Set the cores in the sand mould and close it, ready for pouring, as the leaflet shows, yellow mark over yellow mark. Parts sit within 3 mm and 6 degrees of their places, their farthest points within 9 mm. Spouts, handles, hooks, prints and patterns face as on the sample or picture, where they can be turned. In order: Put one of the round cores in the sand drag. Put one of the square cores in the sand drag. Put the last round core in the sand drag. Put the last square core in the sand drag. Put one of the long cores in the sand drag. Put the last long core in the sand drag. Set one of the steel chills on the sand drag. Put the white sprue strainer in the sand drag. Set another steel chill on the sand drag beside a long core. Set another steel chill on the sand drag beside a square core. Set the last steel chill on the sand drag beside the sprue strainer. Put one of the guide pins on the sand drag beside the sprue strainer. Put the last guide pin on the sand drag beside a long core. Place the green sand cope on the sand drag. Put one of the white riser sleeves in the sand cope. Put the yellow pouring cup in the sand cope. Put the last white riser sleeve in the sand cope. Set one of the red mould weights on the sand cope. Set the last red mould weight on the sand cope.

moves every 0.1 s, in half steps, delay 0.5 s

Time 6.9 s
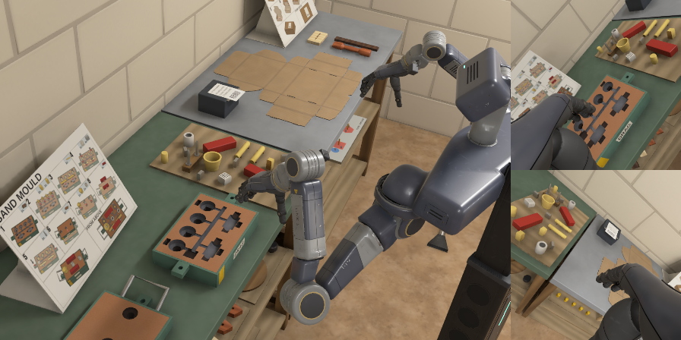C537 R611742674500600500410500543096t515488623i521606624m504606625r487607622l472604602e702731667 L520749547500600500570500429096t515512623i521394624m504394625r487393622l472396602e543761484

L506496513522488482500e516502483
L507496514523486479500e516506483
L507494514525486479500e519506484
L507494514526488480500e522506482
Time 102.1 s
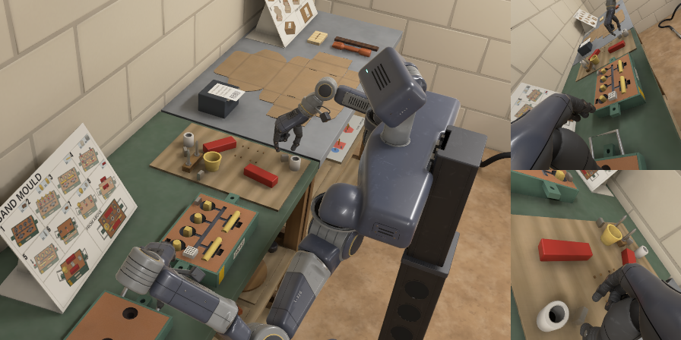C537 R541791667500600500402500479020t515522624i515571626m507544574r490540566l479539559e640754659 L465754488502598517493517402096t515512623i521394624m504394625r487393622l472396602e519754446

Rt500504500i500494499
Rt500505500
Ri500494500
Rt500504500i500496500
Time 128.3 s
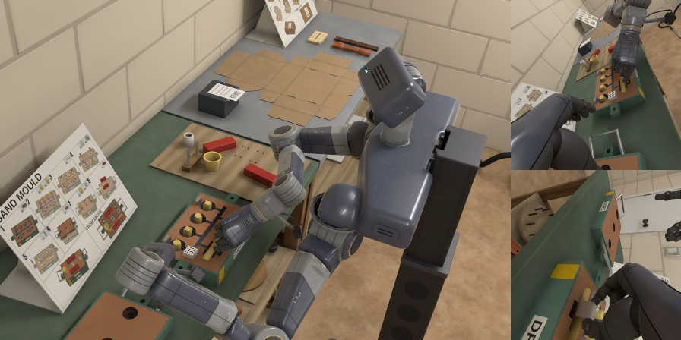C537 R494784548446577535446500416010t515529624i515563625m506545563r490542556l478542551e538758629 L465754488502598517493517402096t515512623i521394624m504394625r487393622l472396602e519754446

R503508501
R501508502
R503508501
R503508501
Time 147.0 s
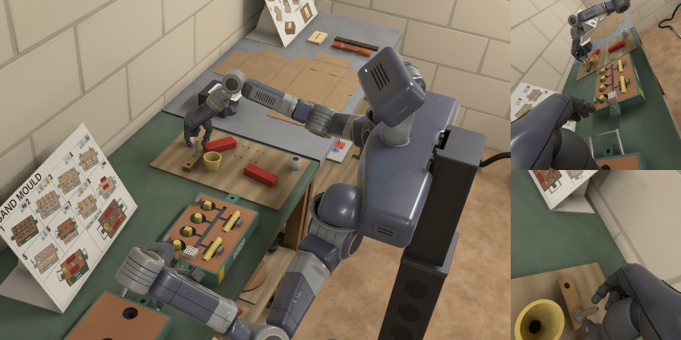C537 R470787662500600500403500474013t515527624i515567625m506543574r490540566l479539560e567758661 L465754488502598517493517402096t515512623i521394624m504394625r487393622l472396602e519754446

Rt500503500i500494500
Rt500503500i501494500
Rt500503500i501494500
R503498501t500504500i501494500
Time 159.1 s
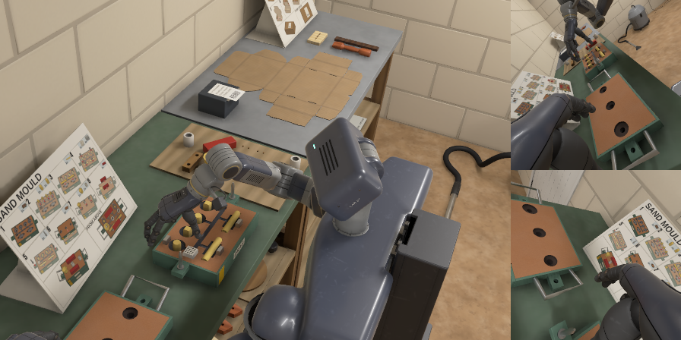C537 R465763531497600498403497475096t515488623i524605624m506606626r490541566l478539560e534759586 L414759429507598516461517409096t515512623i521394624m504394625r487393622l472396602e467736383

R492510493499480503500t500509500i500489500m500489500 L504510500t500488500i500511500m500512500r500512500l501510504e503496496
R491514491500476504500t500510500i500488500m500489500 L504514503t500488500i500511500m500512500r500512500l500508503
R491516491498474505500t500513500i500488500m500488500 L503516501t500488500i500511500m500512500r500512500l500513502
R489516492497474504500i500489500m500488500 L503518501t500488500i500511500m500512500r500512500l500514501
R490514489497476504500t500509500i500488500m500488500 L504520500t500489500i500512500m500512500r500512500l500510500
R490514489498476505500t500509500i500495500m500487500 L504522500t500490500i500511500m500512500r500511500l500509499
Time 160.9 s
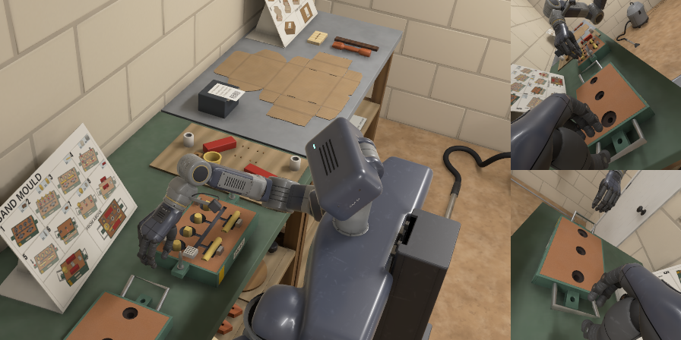C537 R455775523492599489440486421027t515526624i523568625m506568625r490540566l479539559e532767580 L414776429507599516461517409027t515475624i521432625m504432625r488431622l472429609e469742381

R496512496498486501500e489494496 L503506501
R496514497498490501500 L503506501
R499514498498492501500 L503504501
L503500501501498502500
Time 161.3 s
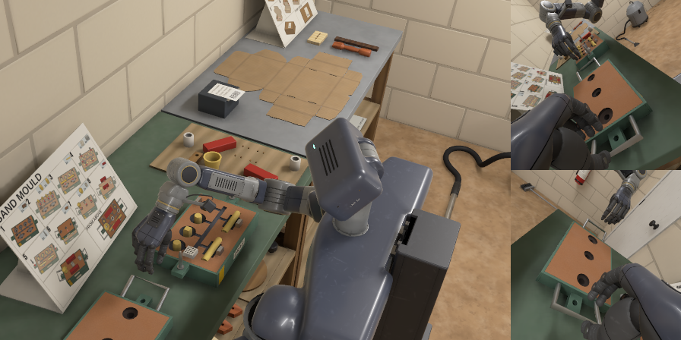C537 R453778521492599486452484414028t515525625i524569625m506568626r490540566l479539560e530768578 L414780429507598516461517409028t515475624i521432625m504432625r488431622l472429609e470745381

hold
L503498501500500500500
hold
hold
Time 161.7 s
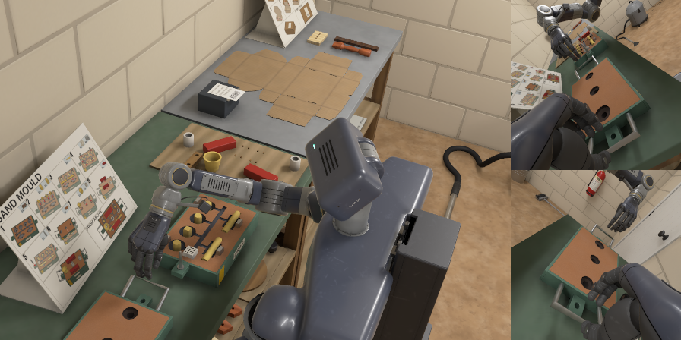C537 R452782520493598484461483410028t515525625i524569625m506568626r490540566l479539560e528767577 L414782429507598516461517409028t515475624i521432625m504432625r488431622l472429609e470745381

R501516502 L504514503
R499532503 L505530502
R501538502 L504536500
R503536501503500501500 L502534499
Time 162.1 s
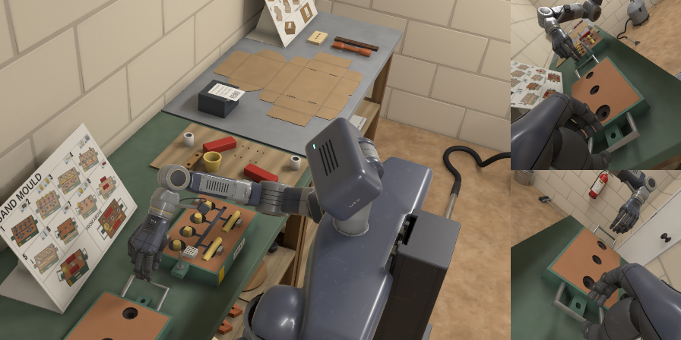C537 R452782520493598484462482409028t515525625i524569625m506568626r490540566l479539560e528767577 L414782429507598516462517409028t515475624i521432625m504432625r488431622l472429609e470745381

R503530501 L503528501
R503520501 L503520501
R503510501 L503510501
hold
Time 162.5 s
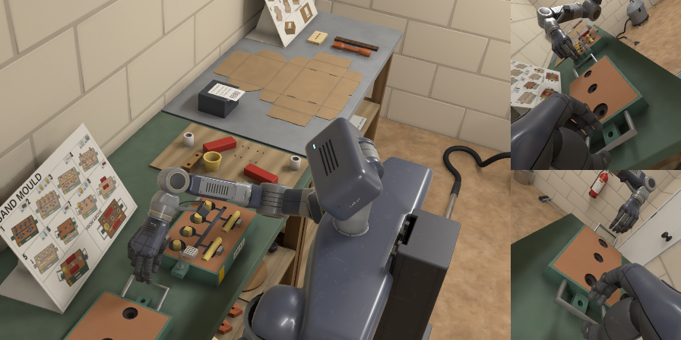C537 R451787520493598484462482409028t515525625i524569625m506569626r490540566l479539560e530770576 L414787429507598516462517409028t515475624i521432625m504432625r488431622l472429609e471748382

hold
Rt500505500i500496500m500495500 Lt500496500i500504500m500504500r500504500l500504500
Rt500506500i500495500 Lt500495500i500505500m500505500r500505500l500505500
Rt500506500i500495500m500494500 Lt500495500i500505500m500505500r500505500l500505500
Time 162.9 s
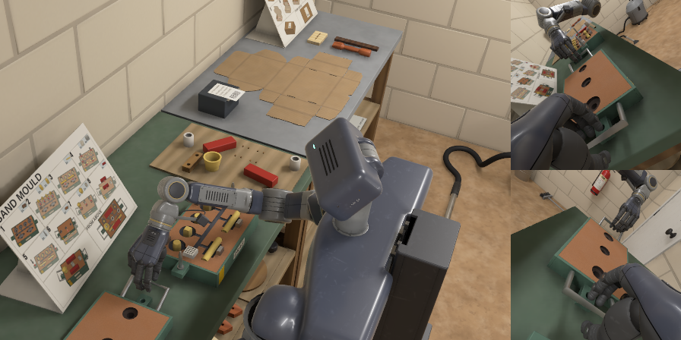C537 R451793520493599485462483409028t515525625i524569625m506569626r490540566l479539560e531772575 L414793429507598516462518409028t515475624i521432625m504432625r488431622l472429609e471751382

Rt500505500i500495500m500494500 Lt500495500i500506500m500505500r500505500l500506500
Rt500505500i500495500m500494500 Lt500496500i500505500m500505500r500505500l500506500
Rt500505500i500495500m500494500 Lt500495500i500506500m500505500r500505500l500506500
Rt500505500i500494500m500494500 Lt500495500i500506500m500506500r500501500l500506500
Rt500505500i500494500m500499499 L503498501t500495500i500501500m500501500l500506500
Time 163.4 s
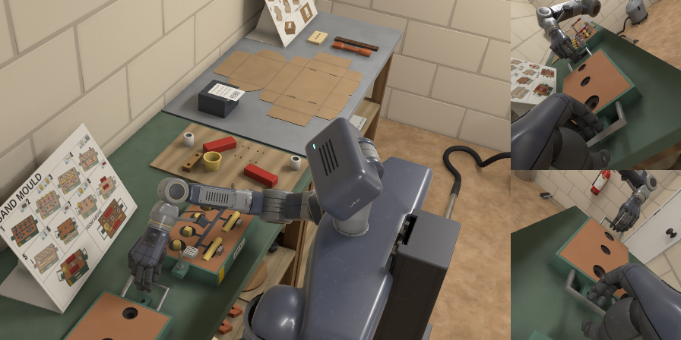C537 R451793520493599485462483409019t515530625i524565625m506564626r490540566l479539560e531772575 L414793429507598516462517409020t515471624i521436626m504436625r488435622l472433610e471751382

Rt500505500i500500499 Lt500495500i500500499m500500499l501506500
Rt500505500 Lt500495500
Rt501515494i498489496m500490496r500500498l500500499 Lt501485494i499512496m500507497r500503499l501502499
Rt504530484i496480493m499481491r500500497l500500497 Lt504470484i499521492m500512495r500505498l501503499
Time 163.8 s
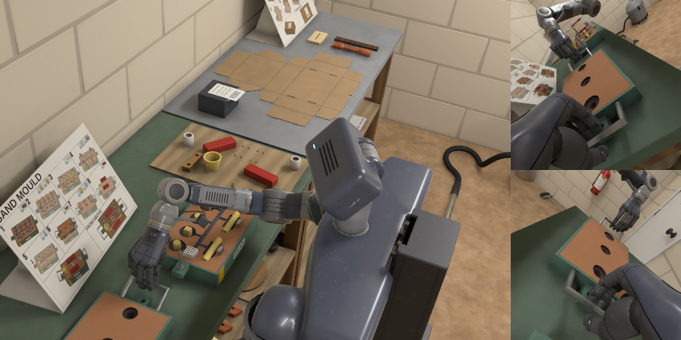C537 R451793520493599485462483409008t515536625i524559626m506558626r490540566l479539560e531772575 L414793429507598516462517409009t515465625i521441626m504441626r487440622l472440610e471751382

R503494501t506540473i494474488m498476486r500500497l501500497 L503496501t506459474i498527488m501515493r501507497l501504499
R503482501t506538475m499479487r500500497 L504484498i497524488r501506498
R504466500t506536477m500482489r500500497l501501497 L505470497m501512494l500504499e496480496
R510446502i494476488r500500497 L507448501l501505498
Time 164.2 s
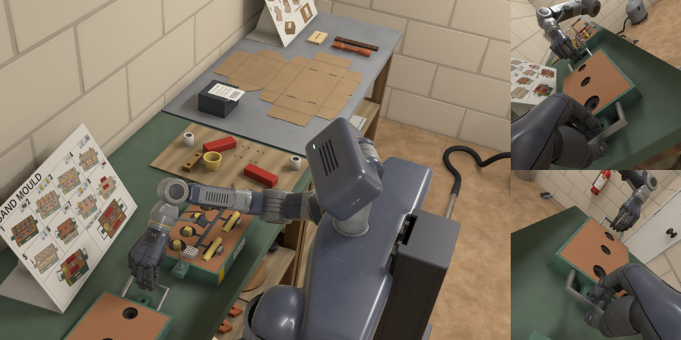C537 R451793520493599485462483409003t515540625i524559625m506558626r490540566l479539560e531772575 L414793429507598516462517409005t515462625i521441625m504441626r487440622l472445610e471751382

R518432504r500500497l500500498e491470518 L514428506
R529412512t505535477r500500497l500500498e496468522 L526418512
R538410517498502501500e500470522 L535408516500500500500
R543416519r500501498l500501498e505472524 L538408519
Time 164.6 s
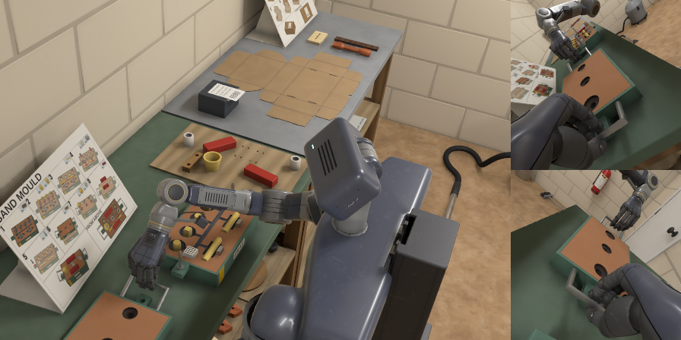C537 R451793520494599485462484409000t516545622i524555625m506552624r490540563l479539557e530772575 L414793429507599516461517409000t516460624i521445625m505445625r488442621l472445610e471750382

R545424518e507474523 L538420519
R539434516e507478519 L535432516500498500500
R531446513t505535478r499501499l500501499e506480517 L531442513
R523458511e502484513 L522456509
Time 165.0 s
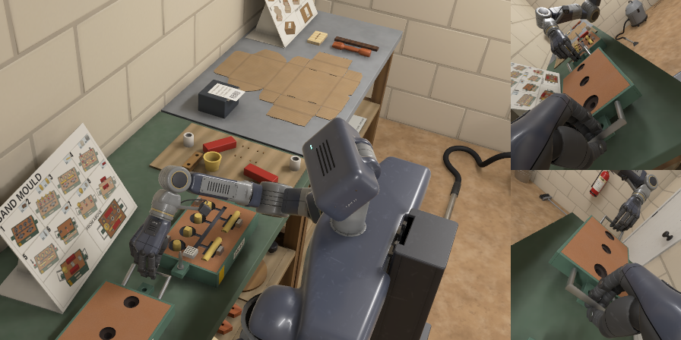C537 R454779521493599485462483409000t515545622i524555625m506553624r490540559l479540553e530766579 L417780430507598516461517410000t516460624i520445625m504445625r488442621l472445610e473745378

R517468507500500500500e499488507 L514466506
R511478504r500501499e497492504 L506478504500498500500
Re498496501
hold
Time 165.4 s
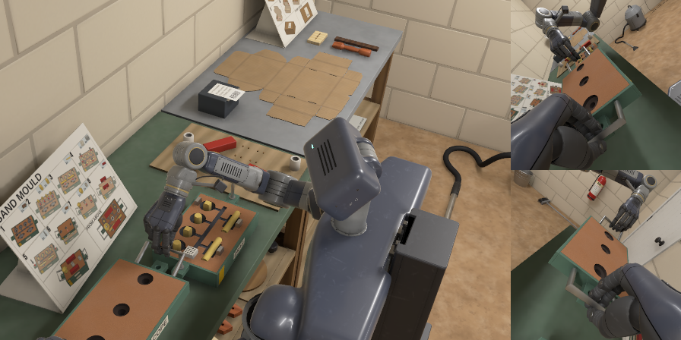C537 R463765525493598484461483410000t515545622i524555625m506552624r490541557l479541552e532762584 L425765434507599515460517410000t516460624i520445625m504445625r488442621l472445610e475741376

L504488500
hold
B500495500
B500486500
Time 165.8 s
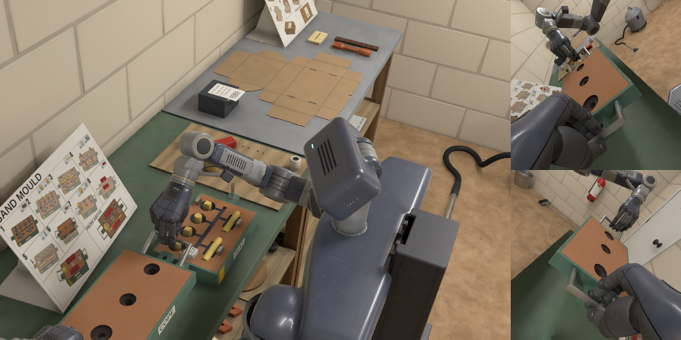C537 R465761526493599484460483410000t515545622i524555625m506552624r490542556l478542551e532761584 L427761435507599515459517410000t516460624i520445625m504445625r488442621l472445610e475740375

Li499523489m501511495 B500475500
B500465500
B501456500
B501449499
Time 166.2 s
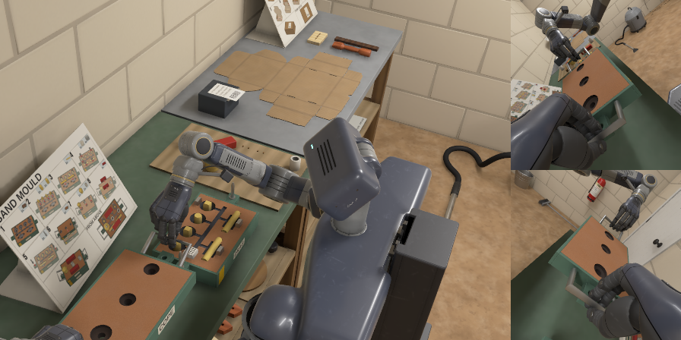C537 R465761526494599485460483410000t515545622i524555625m506552624r490542556l478542551e532760585 L427761435507599516460517410000t516460624i520445625m504445625r488442621l472445610e475740376

B501444499
B500439500
B501436500
B501434500
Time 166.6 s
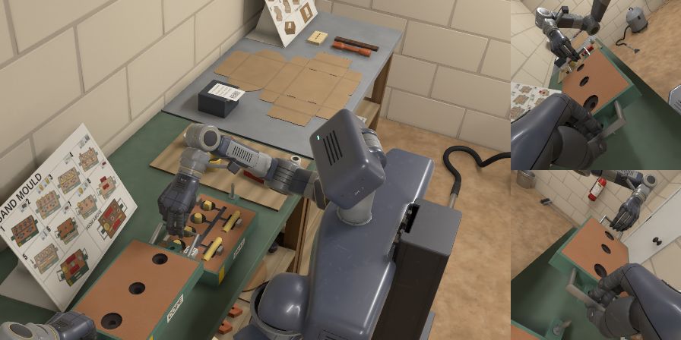C537 R471761540493599484461483410000t515545622i524555625m506552624r490542556l478542551e539761598 L433761449507599516460517410000t516460624i521445625m504445625r488442621l472445610e481740389

B501434500
B500435500
B500438499
R505488497 B501443499
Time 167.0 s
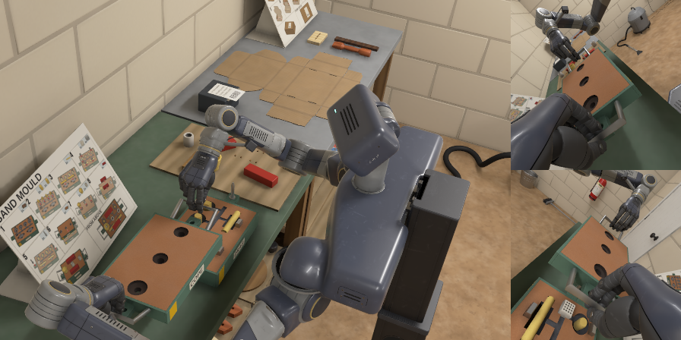C537 R482761564493599484460483410000t515545622i524555625m506552624r490542556l478542551e549761623 L443761474507599516460517410000t516460624i521445625m504445626r488442621l472445610e491740414

B501449500
Lt505461476l503505498 B500456500
B500464500
Rt504534479r500501499 B501473500
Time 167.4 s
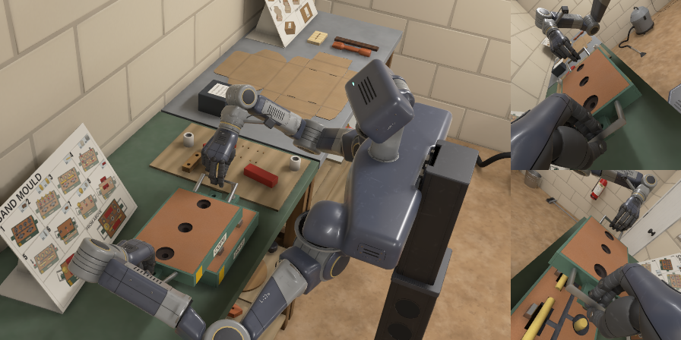C537 R494761592493599484460483410000t515545622i524555625m506552624r490542556l478542551e561760649 L455761501507599515459517410000t516460624i521445625m504445626r488442621l472445610e503740440

B500483500
hold
hold
hold
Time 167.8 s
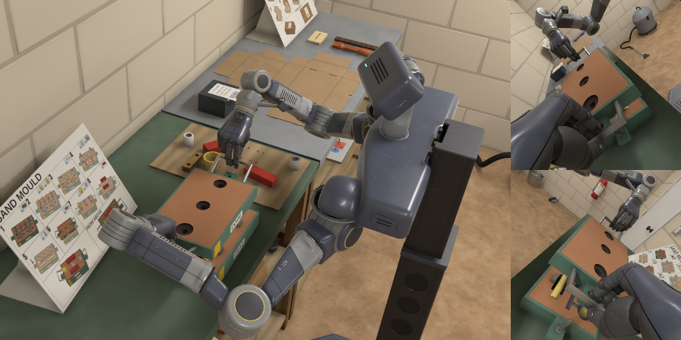C537 R502761610493598484460483410000t515545622i524555625m506552624r490542556l478542551e569760668 L464761520507599515459517410000t516460624i521445625m504445626r488442621l472445609e511740459

hold
hold
hold
hold
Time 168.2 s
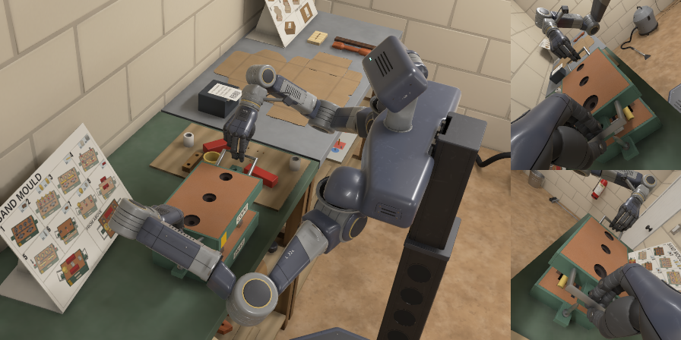C537 R504761614493598484460483410000t515544622i524555625m506552624r490543556l478542551e571760672 L465761524507599515459517410000t516460624i521445625m504445626r488442621l472446609e513740463

hold
hold
L504488500500500500500
R506492504 L505490502501500502500
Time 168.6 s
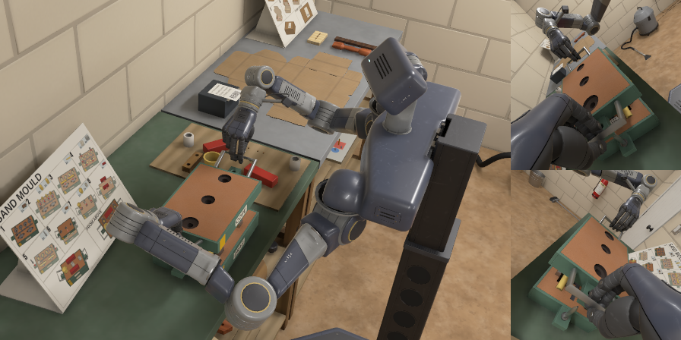C537 R503761613493599484460483410000t515544622i524555625m506552624r490543556l478542551e571760672 L465761523507599515459517410000t516460624i521445625m504445626r488442621l472446609e513740463

R507498505499500503500 L506494504
R506502504500500504500 L508498503499498503500
R508500503 L507498501499498503500
R508500503 L507498501500498504500
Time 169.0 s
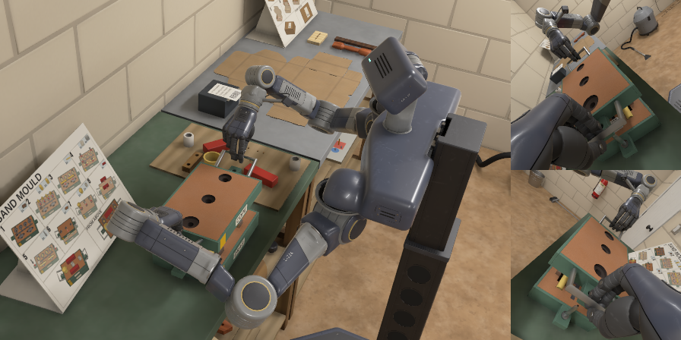C537 R503761613493599484460483410000t515544622i524554625m506552624r490543556l478542551e571760672 L465761523507599515459517410000t516460624i521445625m504446625r488442621l472446609e513740463

R506500504500500504500 L507498501
R505500502 L505498502
R505500502 L504498500
R505500502 L504498500
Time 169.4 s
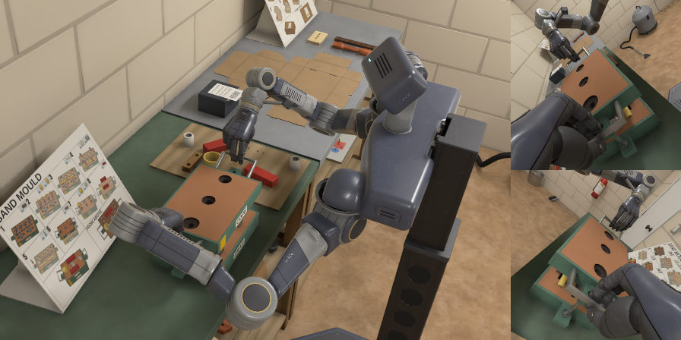C537 R503763614492598484460482410000t515544622i524554625m506552624r490543556l478542551e572762671 L465762523506599516459516411000t516460624i521445625m504446625r488442621l472446609e513741463

R507500501 L504498500
R507500501 L504498500
R507500501 L504500500
R505500502 L504500500
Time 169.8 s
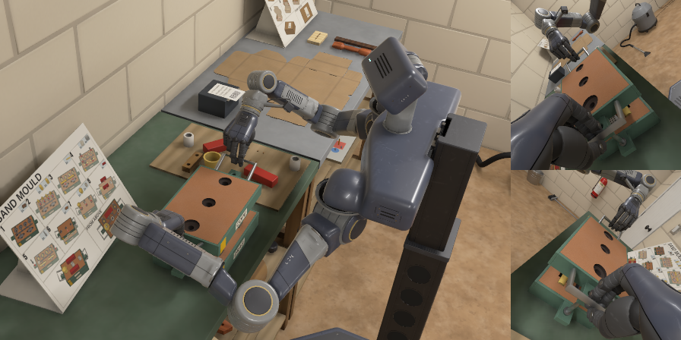C537 R503765614490598485460482410000t515544622i524554625m506552624r490543556l478542551e574764671 L465765524504599516458516411000t516460624i521445625m504446626r488442621l472446609e514742462

R505500502 L506498499
R505500502 L506498499
R507498501 L504498500
R507498501 L504498500
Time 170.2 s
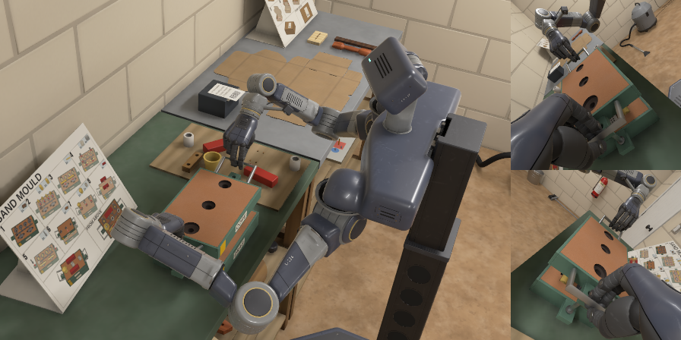C537 R504768614490598485461482410000t515544622i524554625m506552624r490543556l478542551e575766670 L465767524504599516458516411000t516460624i521445625m504446626r488442621l472446609e514744462

R505500502 L504498500e500498500
R505500502 L504500500
R507500501 L504498500
R507500501 L504498500
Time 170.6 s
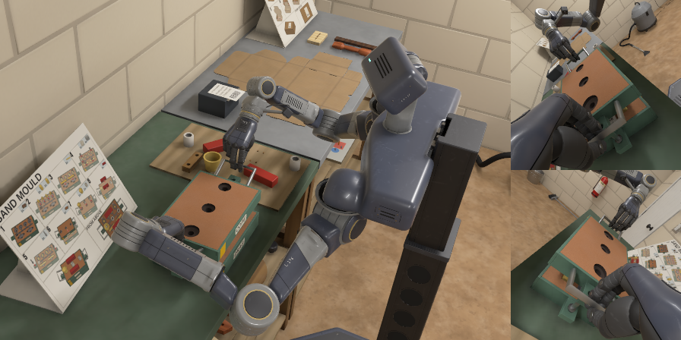C537 R503770614490598485460482410000t515544622i524554625m506552624r490543556l478542551e576767670 L465769523504599516458516410000t516460624i521445625m504446626r488442621l472446609e515745462

R505500502 L504498500
R505500502 L505500502
R505500502 L504500500
R507500501 L504498500t504461476i499522489l503504498
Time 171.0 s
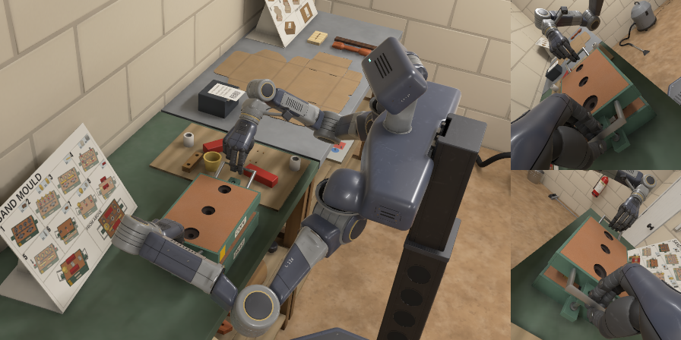C537 R503773614490598484460482410000t515544622i524554625m506552624r490543556l478542551e576769669 L465772523504599516458516411000t516460624i521445625m504446626r488442621l472446609e515746462

R507500501 L504498500
R505498502 L506498499
R505498502 L506498499
R505500502 L504498500e500498500
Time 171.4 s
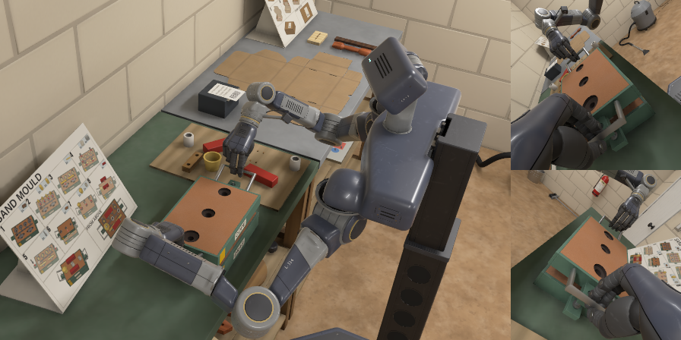C537 R503775614490598485460482410000t515544622i524554625m506552624r490543556l478542551e577770669 L465774524504599516458516410000t516460624i521445625m504446626r488442621l472446609e516748463

R505500502t503534480i494476488 L504500500
R507500501 L504498500
R507500501 L504498500
R505500502e501498502 L504498500
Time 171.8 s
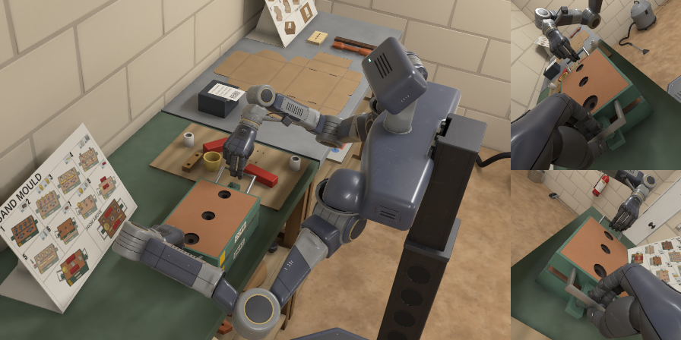C537 R503777614490598485460482410000t515544622i524554625m506552624r490543556l478542551e578772668 L466776523504599516458516410000t515460624i520445625m504446626r488442621l472446609e516749463

R505500502e501498502 L504500500
R507498501 L504500500
R507498501 L504498500
R505496502 L504494498
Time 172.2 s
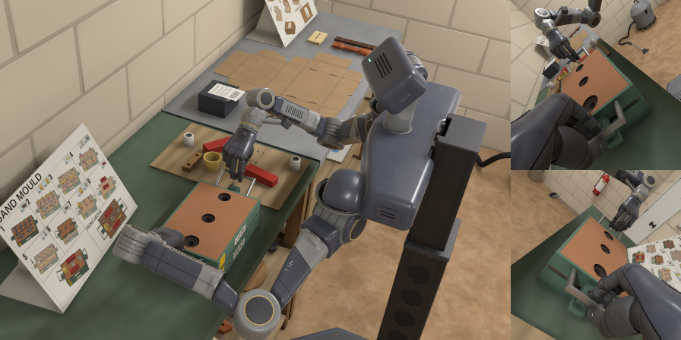C537 R503780614490598485460482410000t515544623i524554625m506552624r490543556l478542551e579773667 L465779524504599516458516410000t515460624i520445625m504446626r488442621l472446609e517750463

Rt504532480i495481490m499485490 Lt505464478i499522489m500509495r500505498l501502500
hold
hold
L504488500500500500500i498522488m501507496l501504499
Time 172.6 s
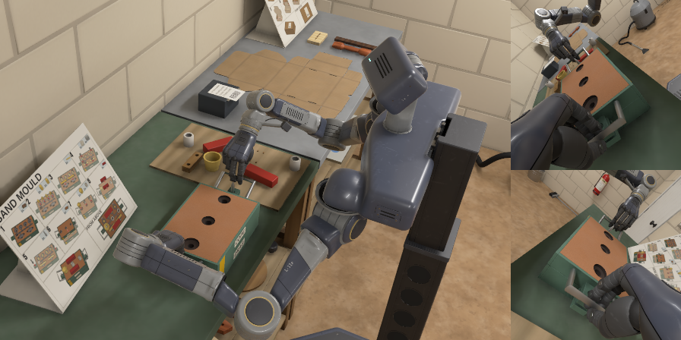C537 R504782614490598485460482410000t514547622i524551624m505549623r490543555l478542551e580774667 L465781524504599516458516411000t515457623i520448624m504448625r488443621l472446609e517751463

R504490500500498500500t504528483i496481490
hold
Lt505466479i498522488m501505498l501505498
L504488500500500500500
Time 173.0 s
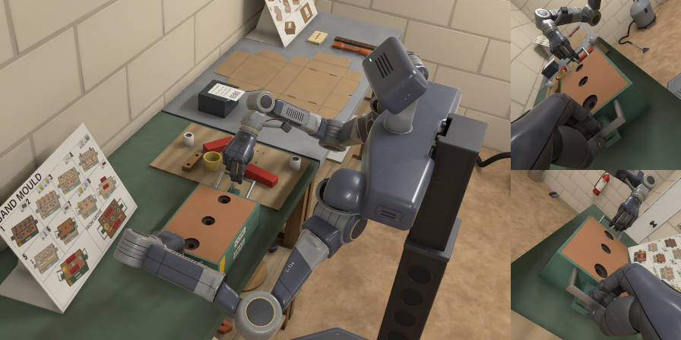C537 R504782614490598485460482410000t514549621i522550624m506547622r490543555l479542551e580774667 L465781523504599516458516410000t515454622i521449624m504450623r488445620l472445610e517751463

L504488500
Rt503528483
Rm498487491 Lt505466478i499522488
Rt504527482i495479489 Lt504466478r501505498
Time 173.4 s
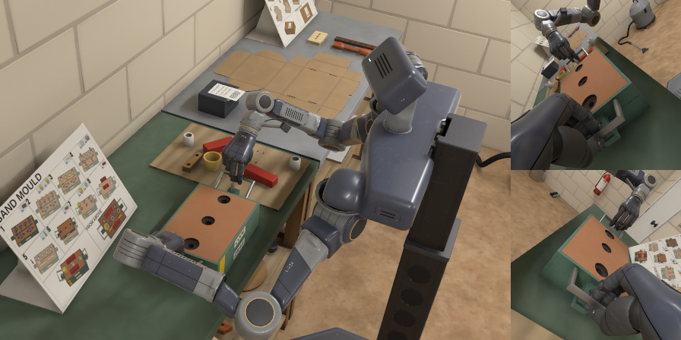C537 R503782614491598485461482410000t515549621i523551624m506547623r490543555l478542551e580774667 L465781523504599516458516411000t515455622i521448625m504450624r487445621l472445609e517751463

R507498501t502515491i498489495m498493496 L505498502t502480490i500512495m500503498r501503499l501503499
Rt501500498i501500500m498500500 Lt500499499i501500500m500501500r500501500l500501500
Rt501496499i501504501m499505502 Lt499503500i500497501m500499500r500498500l500498500
Rt500491501i501508502m500510503r500499501l500500501 L504492500t499508500i499492501m500493501r499495500l499494500
R503496501t499486502i501510501m500513502r500499503l500499503 Lt499511500i500489500m500489500r500490500l500489500
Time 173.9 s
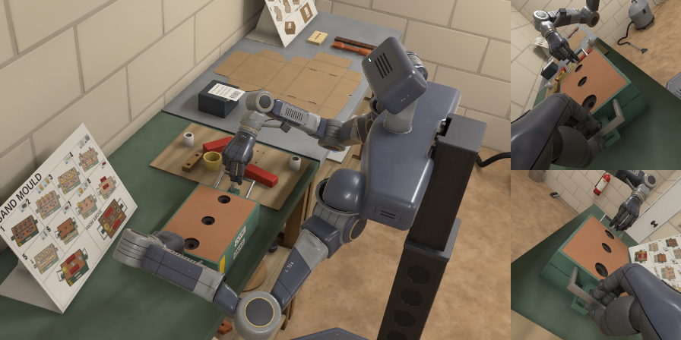C537 R503782614491598485461482410000t516549621i524552625m506548623r490543555l478542551e580774667 L465781523504599516457516411000t515456623i520447625m505449625r487444621l472445609e517751463

Rt499485503i500510501m500513502r500498506l501498505 Lt500512501i500490500m500488500l500492500
Rt500488502m501510501r500498506l501498505 Lr500495501l500493500
Rt500493502i499503500m502506501r500497504 Lt500504501m499496500
Rr500499503l500499502 Ll500498500
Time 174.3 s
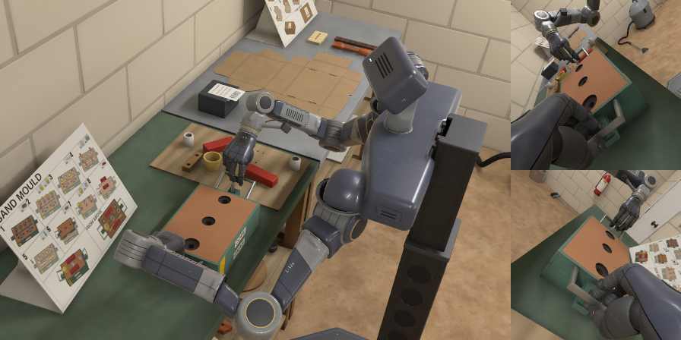C537 R504782614490598484461482410000t517546620i525555625m504550624r490543555l478542551e580774667 L466781524503599517457516411000t515459623i521445625m505449625r488443621l472444609e517751463

Ri499500499m501501500r500500502l500500502
R503488501t500492501i499507500m501507500r500500502l500500502 L503492501
R503466501t500485501i499514500m500514500r500500502 L503480501500498500500t501499501i500501500
R509454504500502500500t500487501m501512500 L503470501t501508501i500492500m500491501r500491500l500491500
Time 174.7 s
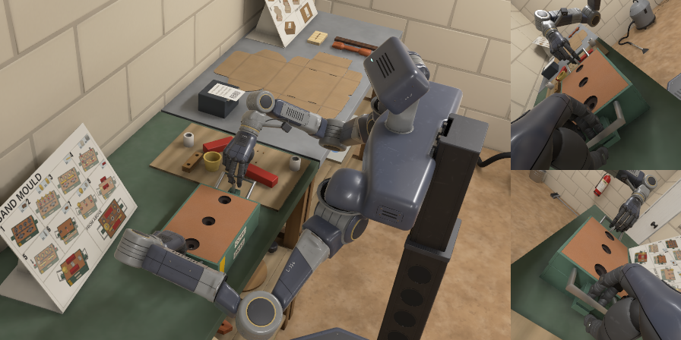C537 R504782614490598485461482410019t516531622i525566627m504564626r490540562l479539557e580774667 L466781523504599516458516411021t515472623i521435626m505436625r487434621l472434609e517751463

R519456515502506499500i500507499r500501501 L501464497500498500500t500517501i500484500m500483501r500488500l500486500
R534464532504510498500 L501462488500496500500t500519500i500482500m500482500r500483500l500482500
R556478553505518497500 L502466472499490498500m500488500r500487500
R573492566506522495500e571510520 L502468454499486498500e517480480
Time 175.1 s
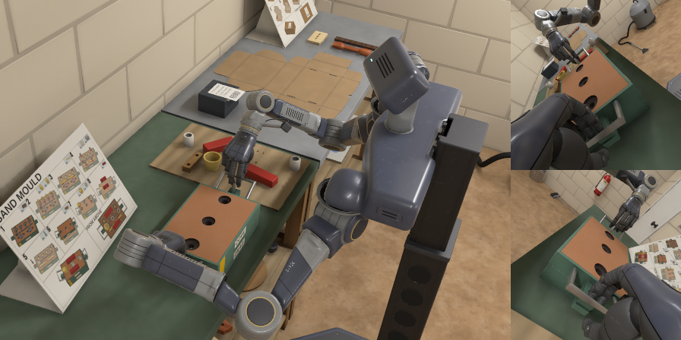C537 R504780614490598485461482410030t515525624i524570626m506569626r490540565l479539559e579772667 L466780524504599516458516411022t514472624i521434626m504436625r487434622l472433609e517751463

R578498571506524495500e580512516 L503466443499484498500m500498500e521478476
R579504572506524495500e579514505 L500462437499482498500e522478478
R577510573505524493500e579518496 L497462436499480498500e521478480
R574514572507524492500e579514492 L497462436499480498500e520478481
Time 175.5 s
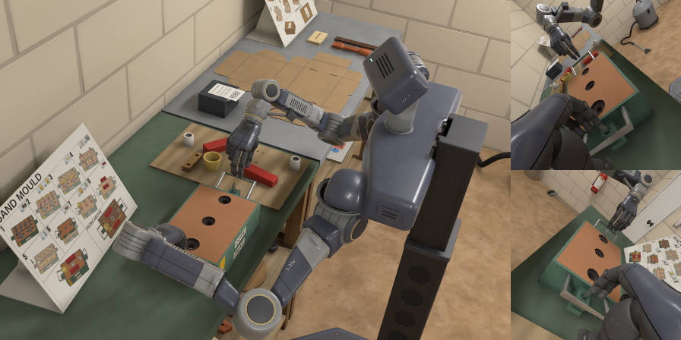C537 R509772619490599487455484412050t515514625i524579625m507579626r490540566l479539559e583771671 L465773521504599516461516409055t515488625i521418626m504418626r487419622l472415609e517748462

R574516572507524492500e588500496 L498464438501482497500e519478484
R574522572504524491500e589498491 L500466442501482497500
R572528567504524491500e591494486 L501468448500484500500
R558532554504518494500e575498480 L500474460500488500500
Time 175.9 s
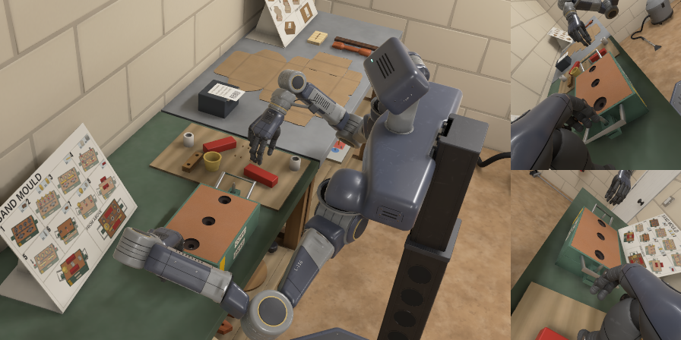C537 R526772635492599493439490421050t515514625i524580625m507579626r490540566l479539559e602775672 L465765509503599516474516405062t515492625i521415626m504415626r487414622l472413609e522743456

R538532535503510496500 L499482471499492498500
R517526516501506497500 L500490482
R505512506 L501496493500498500500
hold
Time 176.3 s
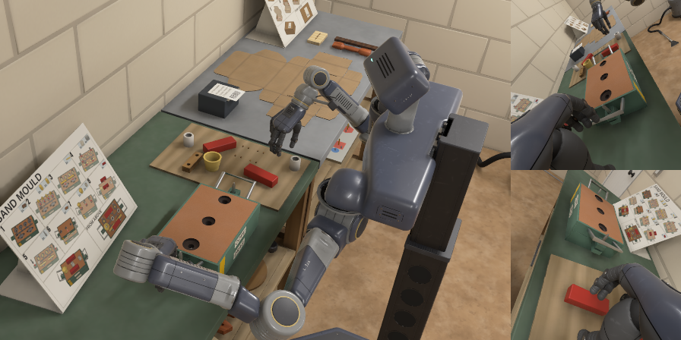C537 R542777652497600498425497434050t515514625i524580625m507579626r490540566l479539559e622775669 L464758495502598517488517402062t515492625i521415626m504415626r487414622l472413609e527738453

L503498501
hold
R502506499
R502520499
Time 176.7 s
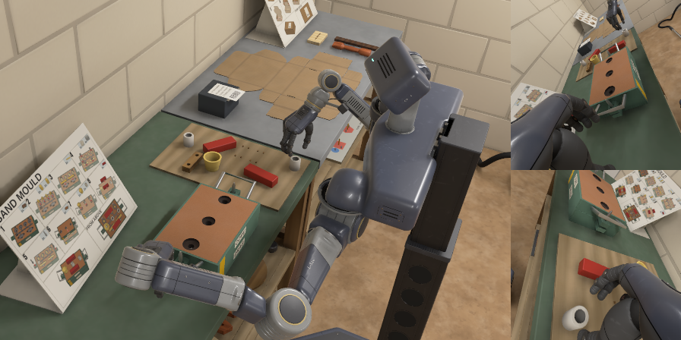C537 R549783658500600500420500440050t515514625i524580625m507579626r490540566l479539559e628777665 L464754489502598517493517402062t515492625i521415626m504415626r487414622l472413609e527736452

R504530498
R504534498
R502530499
R502522499
